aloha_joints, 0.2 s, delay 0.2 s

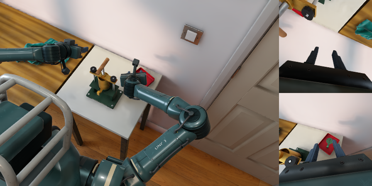R joints 111 37 -126 111 -140 48 79, 577 -136 206, 76 13 -64, 32 -93 18, 46. L joints 90 44 -88 111 -135 66 -103, 581 133 268, 77 -14 -63, 6 99 -14, 46. Torso joints 413. Base. Camera -45 -272 1138, 49 8 -87, 30 -95 9
[1.577, 0.767, -1.544, 1.938, -2.349, 1.150, -1.796, 0.42, 1.945, 0.646, -2.200, 1.937, -2.446, 0.839, 1.371, 0.42, 0.413, 0.000, 0.000, 0.000]

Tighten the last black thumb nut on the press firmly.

done
